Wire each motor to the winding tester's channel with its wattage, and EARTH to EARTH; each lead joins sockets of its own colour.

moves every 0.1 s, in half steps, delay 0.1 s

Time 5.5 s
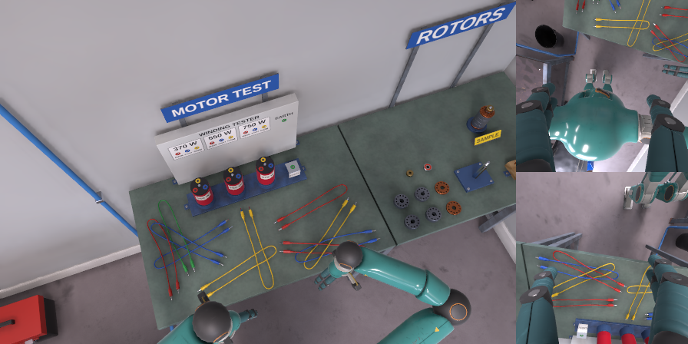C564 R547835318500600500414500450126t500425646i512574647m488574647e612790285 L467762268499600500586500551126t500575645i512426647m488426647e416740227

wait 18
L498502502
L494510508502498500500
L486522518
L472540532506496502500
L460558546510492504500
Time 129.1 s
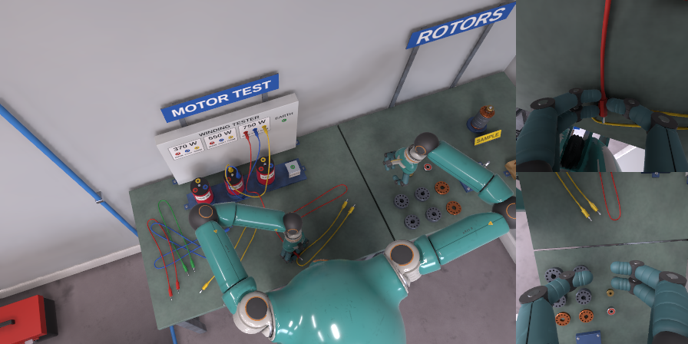C564 R601840407478598504470489595022t500480629i512519630m488519631e663784347 L514888344506597478578509562007t500514630i512491631m488490631e440805355

Li500507496
hold
hold
L500496500t500487492i500510494m500512494
L500492500t500485490i500512493m500513492
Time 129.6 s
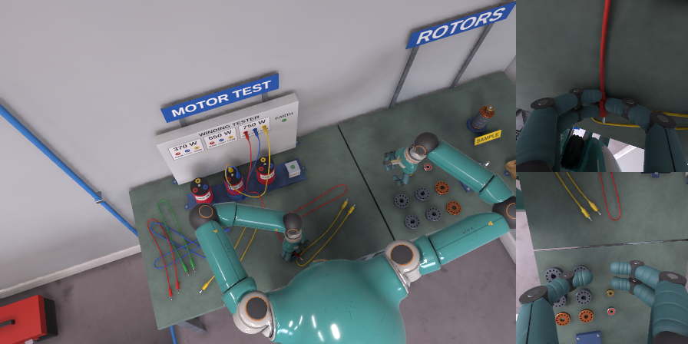C564 R601840407478598504470489595022t500480629i512519630m488519631e663784347 L514888345506597478578509562004t500512630i512491630m488491631e440805355

L498482500
L496472502500498500500m500514492
L492460508500486498500
L484454514500472496500
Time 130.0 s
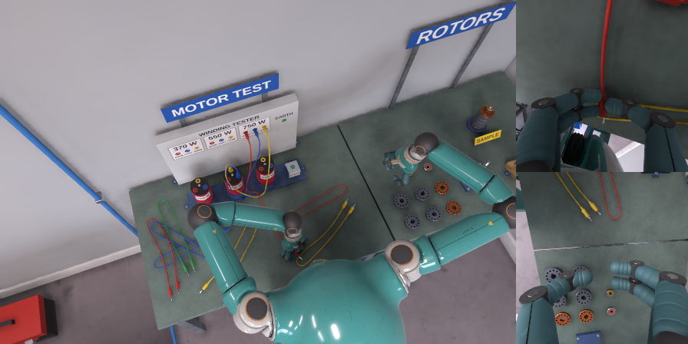C564 R601840407478598504470489595022t500480629i512519630m488519631e663784347 L514884345506597478577509563004t500512630i512492630m488491631e439802354

L470452522500454492500
L462452532498438490500
L456454536494428488500e425474429
L454454538490422486500e429478423
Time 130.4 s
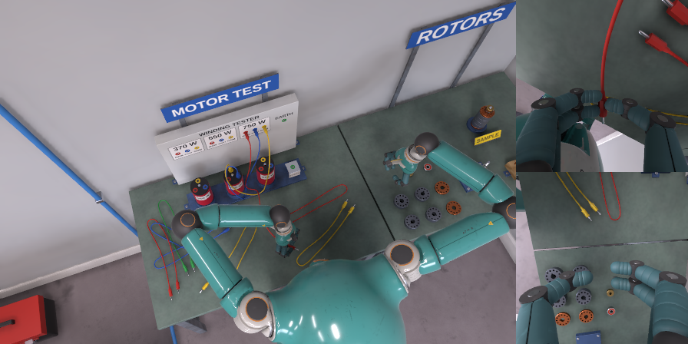C564 R601840407478597504470489595022t500480629i512519630m488519631e663784347 L508873349518597482553506584004t500512630i512492630m488491631e427797345

L454454536486422484500e437482421
L456456532484422482500e443488419
L456458530480422480500e451492421
L456462528474424478500e459496424
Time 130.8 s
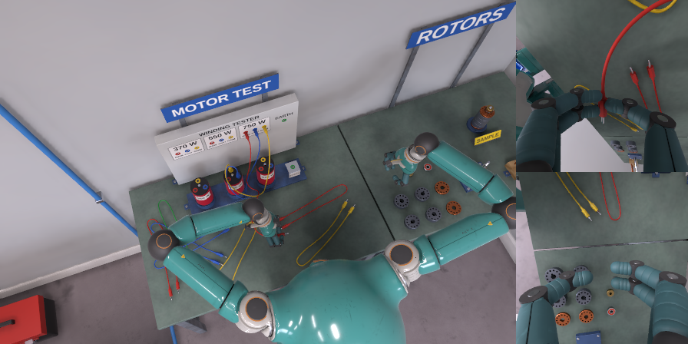C564 R601840407478597504470489595022t500480629i512519630m488519631e663784347 L499863357538592490498511599004t500512630i512492630m488491631e413793327

L458466528470426476500e467494430
L458466528468426476500
L460466530464430474500
L460468530460432472500
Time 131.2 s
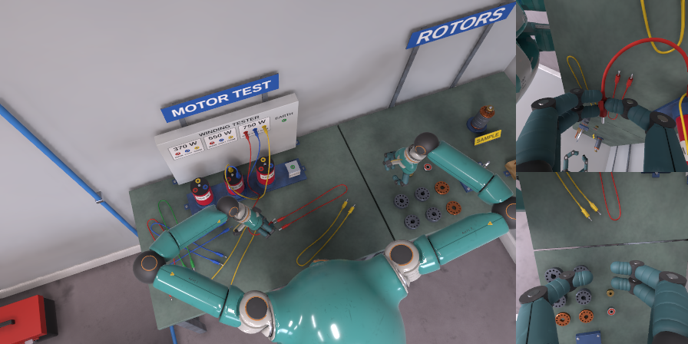C564 R601840407478598504470490595022t500480629i512519630m488519631e663784347 L490855364557582499449536578004t500512630i512492630m488491631e405791312

L460470532458434470500
L460472532456438468500
L460474534452442466500
L460474536448444463500
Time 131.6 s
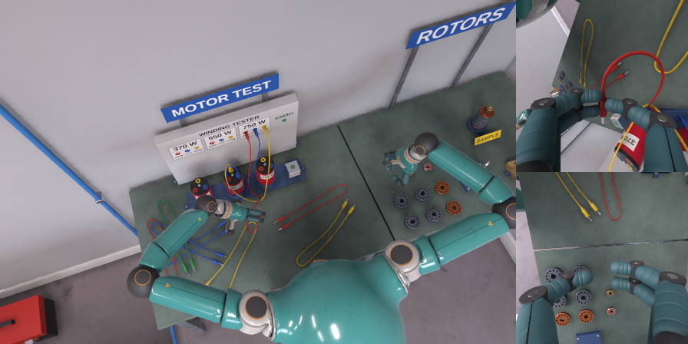C564 R601840407478597504470489595022t500480629i512519630m488519631e663784347 L481847372574566509434571524004t500512630i512492630m488491631e402793301

L460476538446448461500
L458478538444450461500
L458480540442454459500
L458480542442458457500e502506512
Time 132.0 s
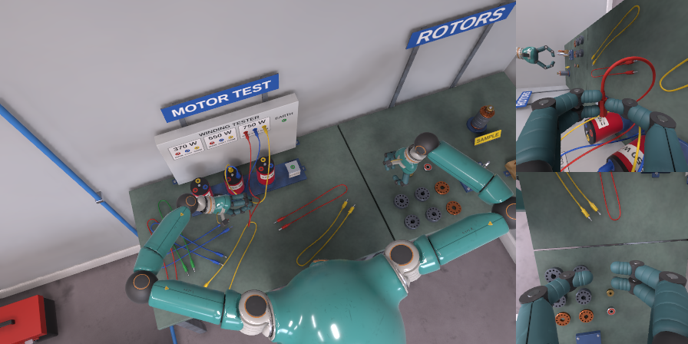C564 R601840407478598504470489595022t500480629i512519630m488519631e663784347 L473842379585550516454585475004t500512630i512492630m488491631e401795300

L458482544440464457500e502512520
L456482546438468455500e504518522
L454486548436470453500e504520528
L453484550438474453500
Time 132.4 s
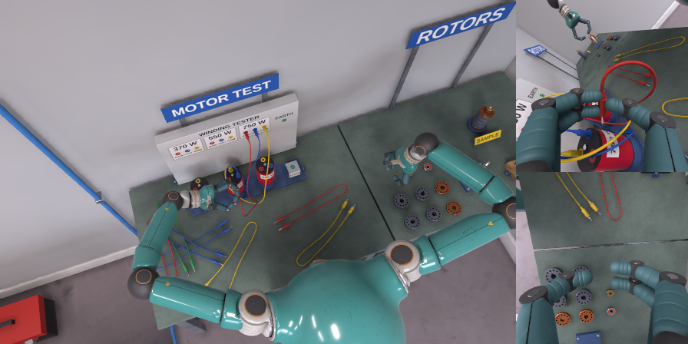C564 R601840407478598504470489595022t500480629i512519630m488519631e663784347 L464838389593530523494571430004t500512630i512492630m488491631e402797304

L453484552438480453500
L453486554438484453500
L469498558450488461500
L489512554464492472500
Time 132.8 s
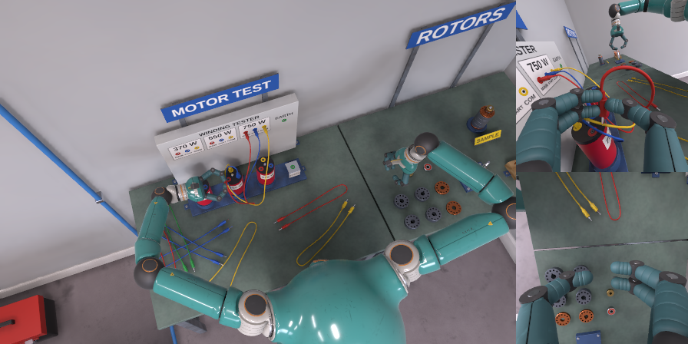C564 R601840407478598504470489595022t500480629i512519630m488519631e663784347 L453834400595509529526527407004t500512630i512492630m488491631e404803313

L506518536480496484500
L514516518
L512512506
L508508502
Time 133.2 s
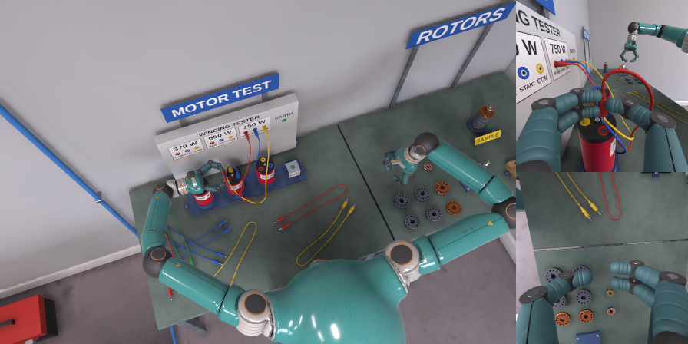C564 R601840407478598504470489595022t500480629i512519630m488519631e663784347 L453836408595501531531507405004t500512630i512492630m488491631e407808321

hold
L502502500500500500500
hold
hold
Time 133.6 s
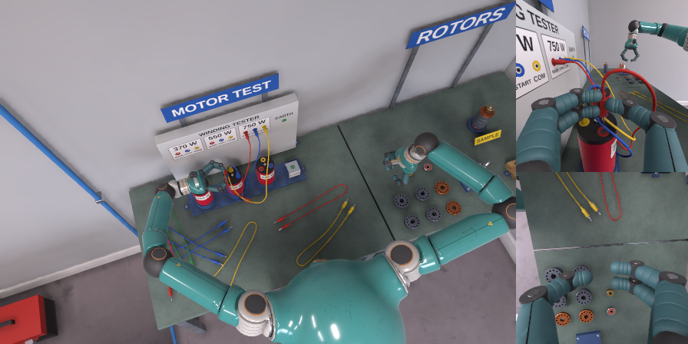C564 R601840407478598504470489595022t500480629i512519630m488519631e663784347 L454837409595501532531507405004t500512630i512492630m488491631e407809321

hold
hold
hold
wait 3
L500506502494500506500
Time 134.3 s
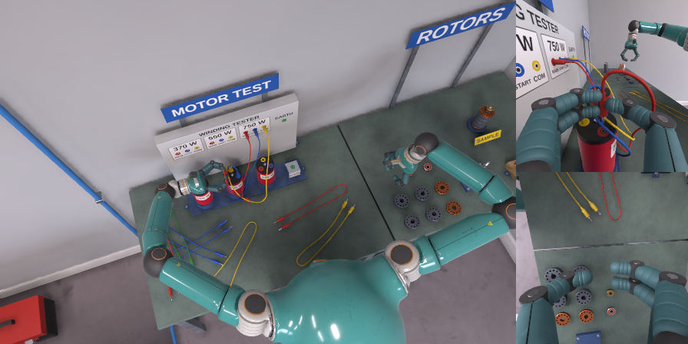C564 R601840407478598504470489595022t500480629i512519630m488519631e663784347 L454837409595501532531507405004t500512630i512492630m488491631e407809321

L502512504490500512500
L502516504494500510500
L502518502498500504500
L502514502
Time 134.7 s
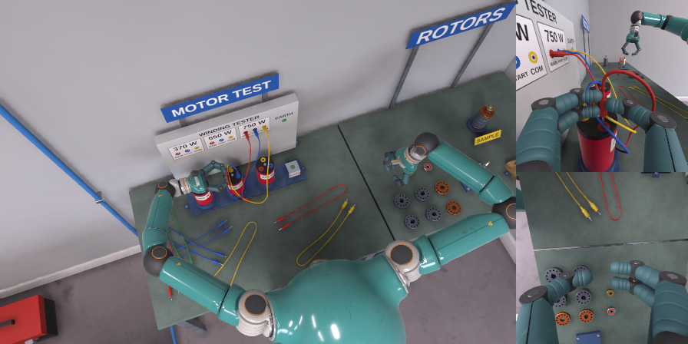C564 R601840407478598504470489595022t500480629i512519630m488519631e663784347 L454840409595508531531505405004t500512630i512492630m488491631e407807321

L502508502
L502502500
L504500498
L506500496
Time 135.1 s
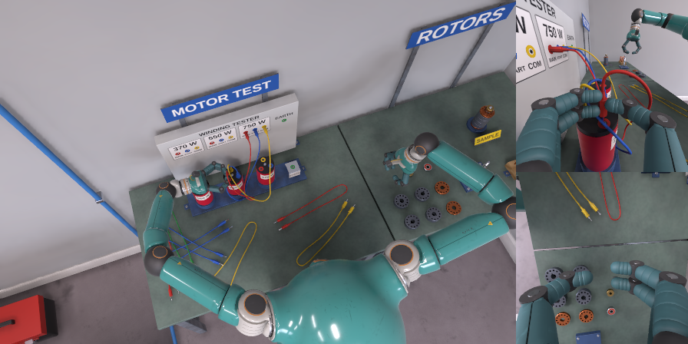C564 R601840407478598504470489595022t500480629i512519630m488519631e663784347 L455842409595509531531505405004t500512630i512492630m488491631e408808322

L508500496
L508500496
L506498496
L504492498
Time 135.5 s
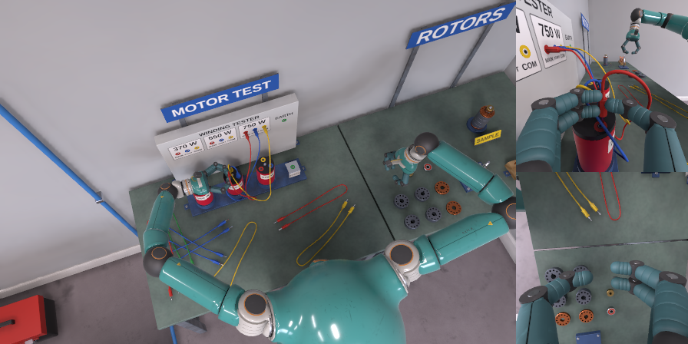C564 R601840407478598504470489595022t500480629i512519630m488519631e663784347 L456842408595509531531505405004t500512630i512492630m488491631e407808321

L502486500
L498486502
L494488502
L494492502
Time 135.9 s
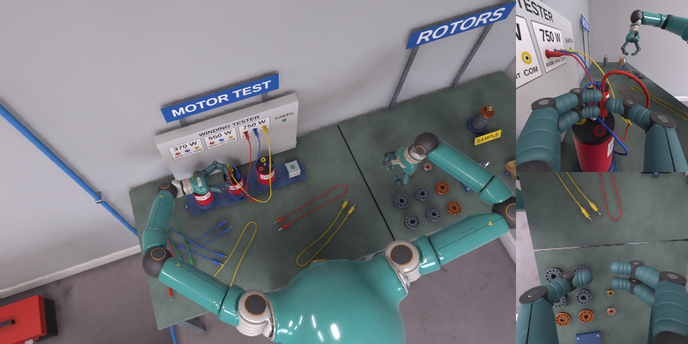C564 R601840407478598504470489595022t500480629i512519630m488519631e663784347 L456839408595509531531505405004t500512630i512492630m488491631e407807320

L494496504
L496500504
L496502502
hold
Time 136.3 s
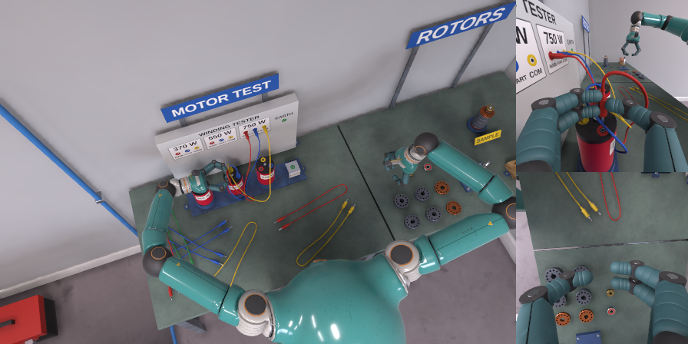C564 R601840407478598504470489595022t500480629i512519630m488519631e663784347 L455839409595509531531505405004t500512630i512492630m488491631e407807321

L500500500
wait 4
L500502500
L500506500
L500508500
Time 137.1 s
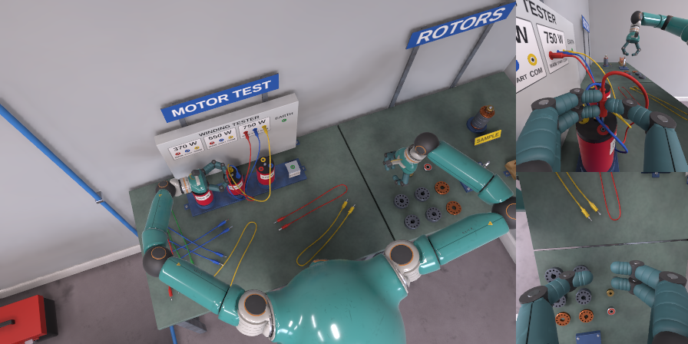C564 R601840407478598504470489595022t500480629i512519630m488519631e663784347 L455839409595509531531505405004t500512630i512492630m488491631e407807321

L500508500
L500506500
hold
hold
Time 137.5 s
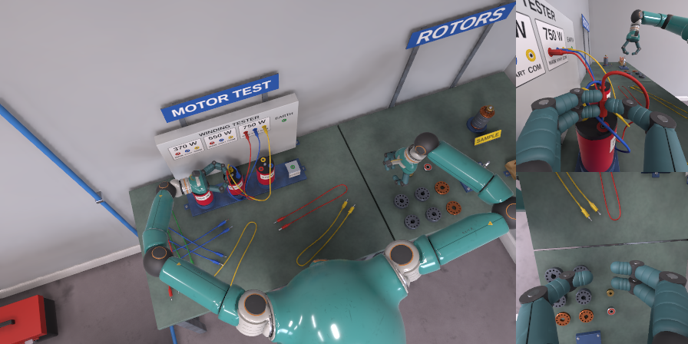C564 R601840407478598504470489595022t500480629i512519630m488519631e663784347 L455840409595509531531505405004t500512630i512492630m488491631e407808321

hold
L500502500502500500500
L500504498
L500504498
L500504500
L500508500
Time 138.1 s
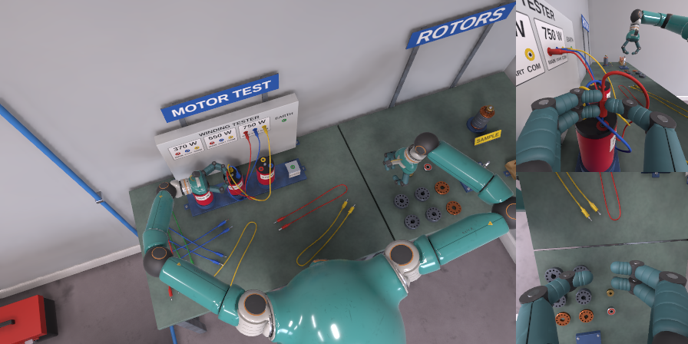C564 R601840407478598504470489595022t500480629i512519630m488519631e663784347 L455841409595508531531506405004t500512630i512492630m488491631e407808321

L500512500
L500514500
L500512500
L500512500
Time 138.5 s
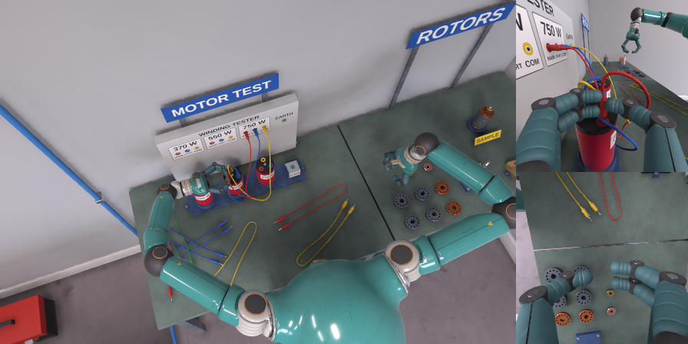C564 R601840407478598504470489595022t500480629i512519630m488519631e663784347 L455843409595508531531506405004t500512630i512492630m488491631e407809322

L500512500
L500512500
hold
hold
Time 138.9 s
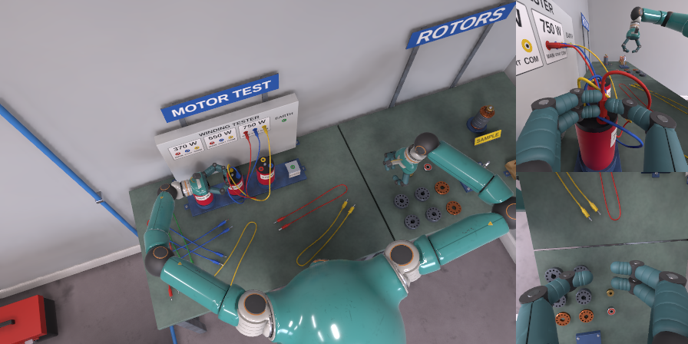C564 R601840407478598504470489595022t500480629i512519630m488519631e663784347 L455844409595508531531506405004t500512630i512492630m488491631e408810322

L500512500e504496506
L500518500e504500506
L500520500
L500524500
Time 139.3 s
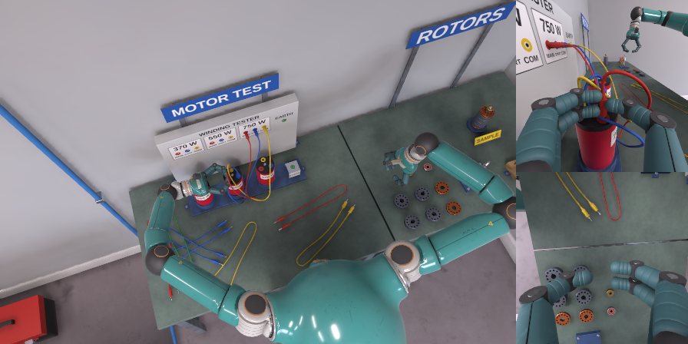C564 R601840406478598504470489595022t500480629i512519630m488519631e663784347 L455845409595507531531506405004t500512630i512492630m488491631e408810323

L500524500
L500528500
hold
hold
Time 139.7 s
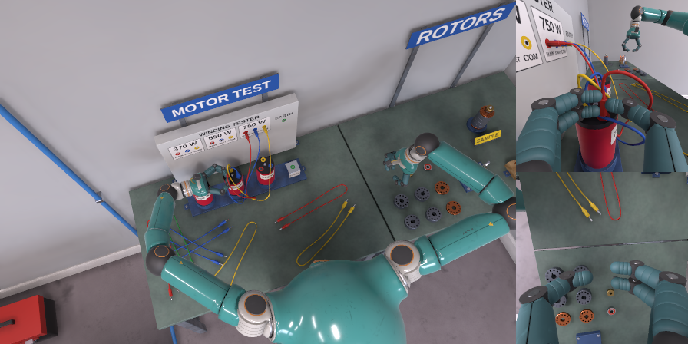C564 R601840406478597504470489595022t500480629i512519630m488519631e663784347 L455845409595508532531507405004t500512630i512492630m488491631e408810323

L500528500
L500530500
L500532500
hold
L500534500
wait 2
L500524500
L502512500
L502500500
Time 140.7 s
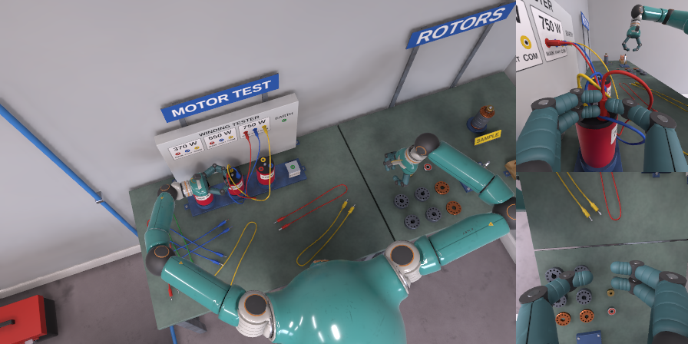C564 R601840406478598504470489595022t500480629i512519630m488519631e663784347 L455845409594509532531507405004t500512630i512492630m488491631e408810323

L502486500
L502474500
L502466500
L502474500
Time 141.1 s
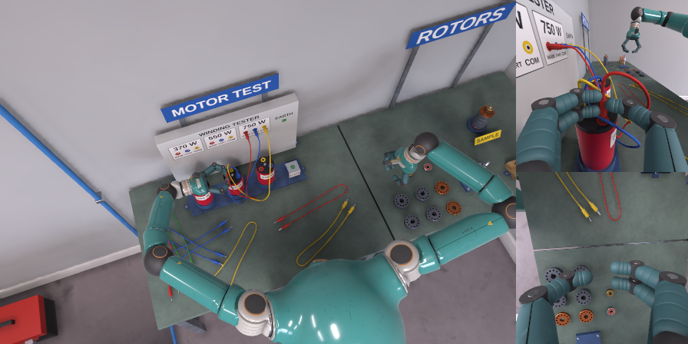C564 R601840407478598504470489595022t500480629i512519630m488519631e663784347 L455842409595508531531506405004t500512630i512492630m488491631e408809322

L500488500
hold
hold
hold
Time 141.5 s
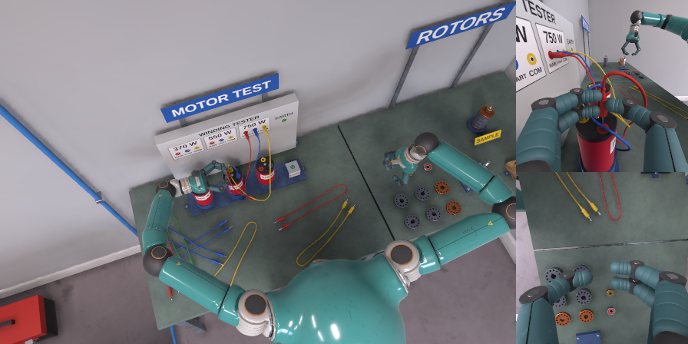C564 R601840407478598504470489595022t500480629i512519630m488519631e663784347 L455839409595508531531506405004t500512630i512492630m488491631e407807321

hold
hold
hold
L500502500
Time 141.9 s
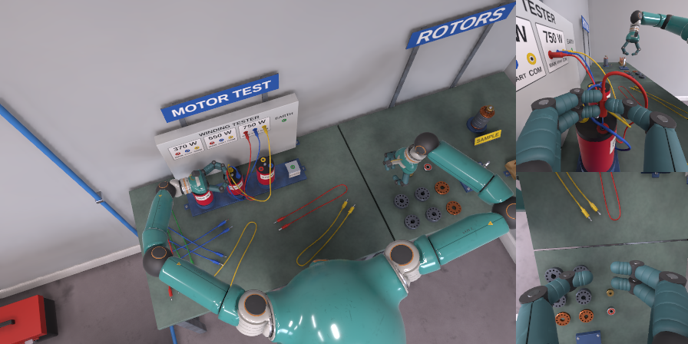C564 R601840407478598504470489595022t500480629i512519630m488519631e663784347 L455839409595508531531506405004t500512630i512492630m488491631e407807321

hold
L500502500
hold
hold
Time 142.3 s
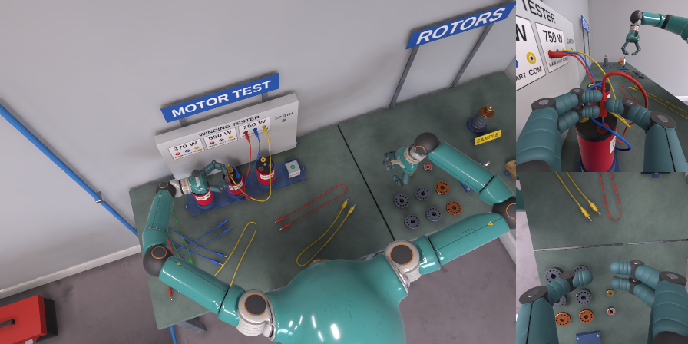C564 R601840407478598504470489595022t500480629i512519630m488519631e663784347 L455840409595508531531506405004t500512630i512492630m488491631e407807321

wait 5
L502504500500500498500
L502506500500500496500
L502508500
L502508502
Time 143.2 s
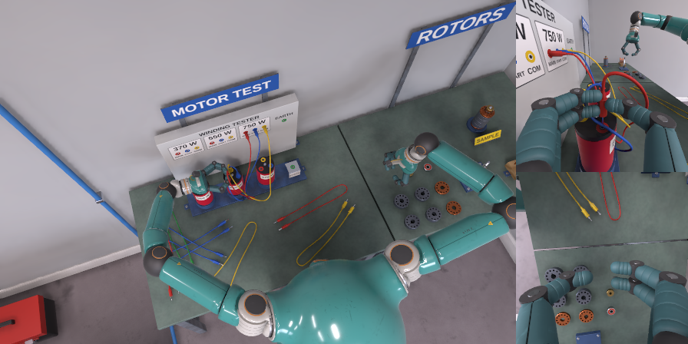C564 R601840407478598504470489595022t500480629i512519630m488519631e663784347 L455840409595507531531505405004t500512630i512492630m488491631e407808321

L502506502
L500506500
L496504500
L490502500
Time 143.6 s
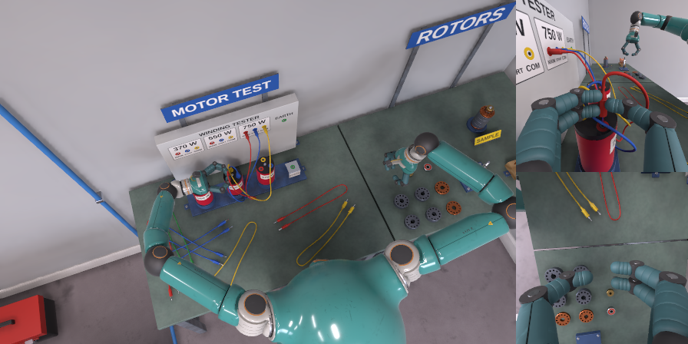C564 R601840407478598504470489595022t500480629i512519630m488519631e663784347 L455842409595507531531505405004t500512630i512492630m488491631e408809322

L482500500
L476500500
L474500500
L474500500
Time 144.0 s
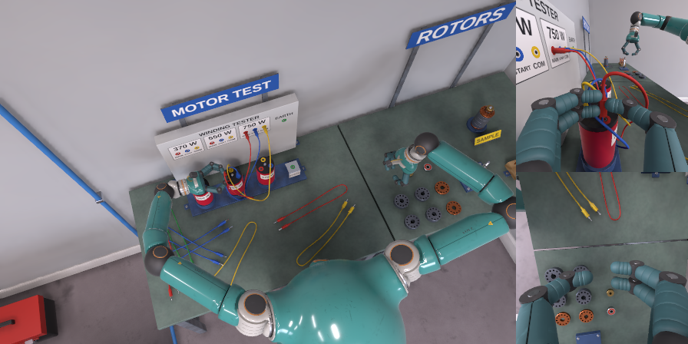C564 R601840407478598504470489595022t500480629i512519630m488519631e663784347 L452842409595507531531505405004t500512630i512492630m488491631e408809322

L476500500
L480500500
L490504502
L498508500
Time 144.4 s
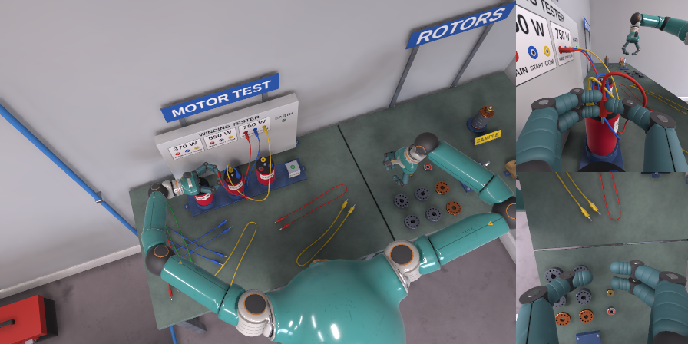C564 R601840407478598504470489595022t500480629i512519630m488519631e663784347 L447842409595507531531505405004t500512630i512492630m488491631e408810323

L500512500
L500514500
L500510500
hold
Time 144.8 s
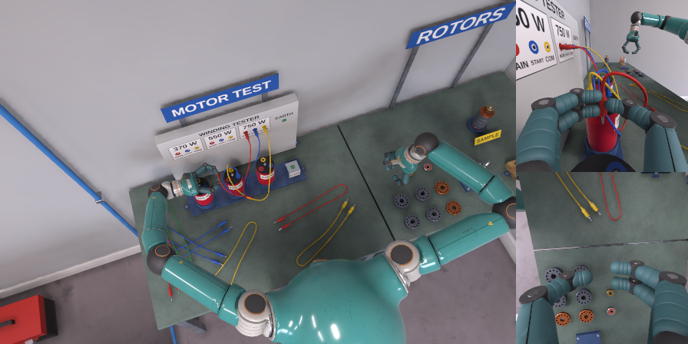C564 R601840407478598504470489595022t500480629i512519630m488519631e663784347 L447844409595507531531505405004t500512630i512492630m488491631e409812323

L500496500
L500492500
L500488500
L500486500
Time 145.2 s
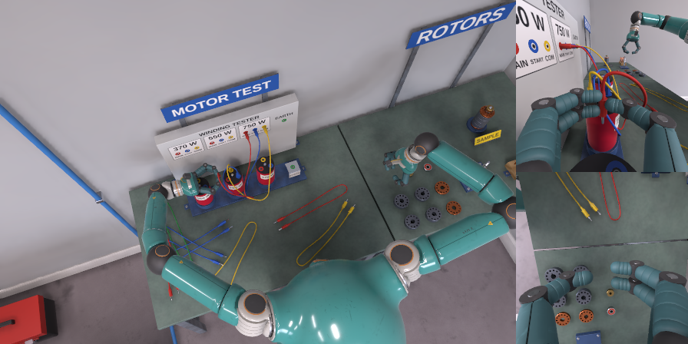C564 R601840407478598504470489595022t500480629i512519630m488519631e663784347 L446844409595507531531505405004t500512630i512492630m488491631e408812323

L500482500
L504482500
L518484500
L530488500
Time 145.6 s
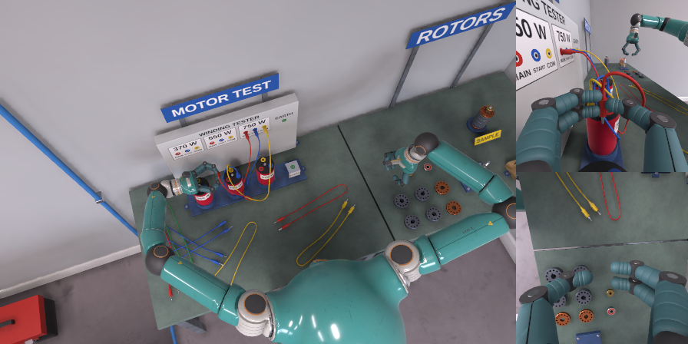C564 R601840407478598504470489595022t500480629i512519630m488519631e663784347 L447840409595507531531505405004t500512630i512492630m488491631e408809322

L536494500
L534498500
L522500500
L510500500
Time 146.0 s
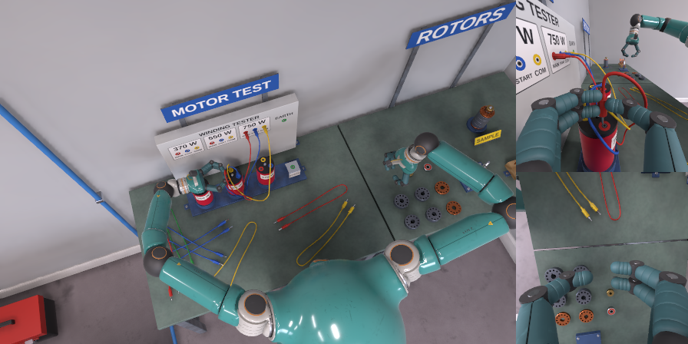C564 R601840407478598504470489595022t500480629i512519630m488519631e663784347 L454839409595507531531505405004t500512630i512492630m488491631e407808321

L502500500
hold
hold
hold
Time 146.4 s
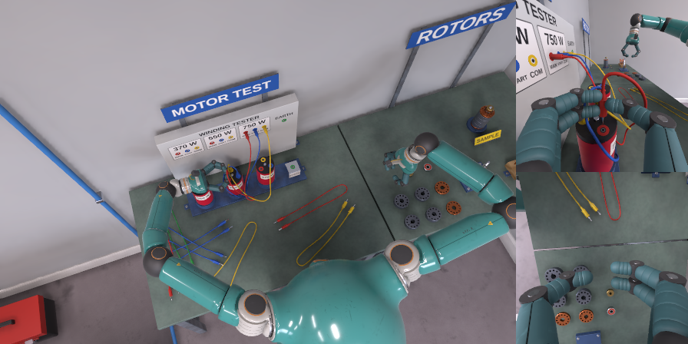C564 R601840407478598504470489595022t500480629i512519630m488519631e663784347 L455839409595507531531505405004t500512630i512492630m488491631e407808321

hold
hold
L500498500
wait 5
L500504498502500500500
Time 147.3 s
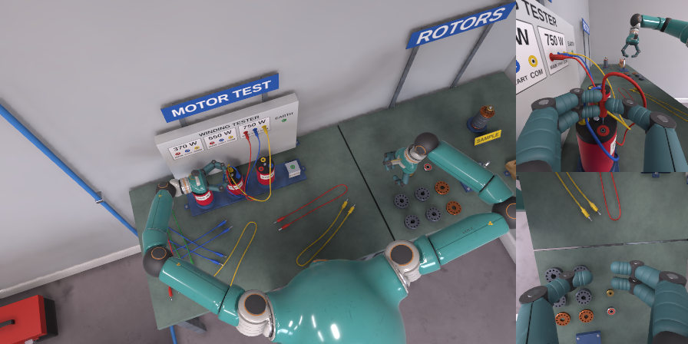C564 R601840407478598504470489595022t500480629i512519630m488519631e663784347 L455838409595507531531505405004t500512630i512492630m488491631e407807321

L500508498504500502500
L500510500504500502500
L500510500504500502500
hold
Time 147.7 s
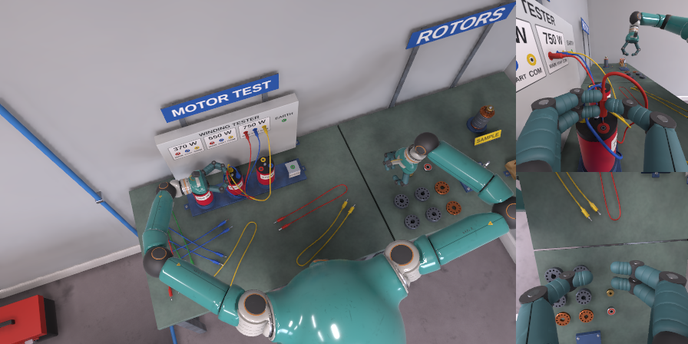C564 R601840407478598504470489595022t500480629i512519630m488519631e663784347 L455840409595507532531508405004t500512630i512492630m488491631e407808321

L500502500
hold
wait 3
L500502500494500498500
L500502500490500496500
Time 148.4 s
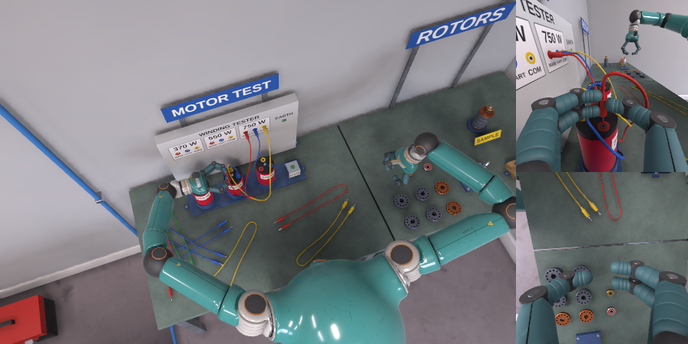C564 R601840407478598504470489595022t500480629i512519630m488519631e663784347 L455840409595507532531508405004t500512630i512492630m488491631e407808321

L500504500490500496500
L500504500492500498500
L500508500
L500510502
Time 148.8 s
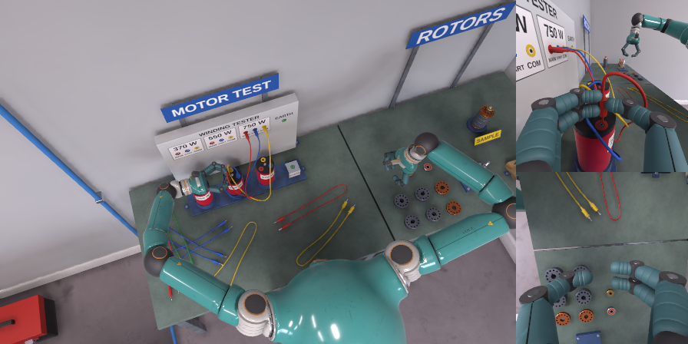C564 R601840407478598504470489595022t500480629i512519630m488519631e663784347 L455841409595507531531501405004t500512630i512492630m488491631e407809321

L500514500e504500508
L500512500e502504506
L500512500e502506504
L500514498
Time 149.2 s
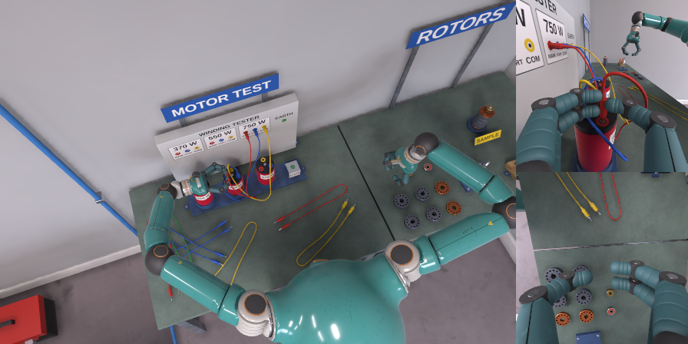C564 R601840407478598504470489595022t500480629i512519630m488519631e663784347 L455844409595507531531501405004t500512630i512492630m488491631e408810323

hold
hold
hold
L500504500498500502500
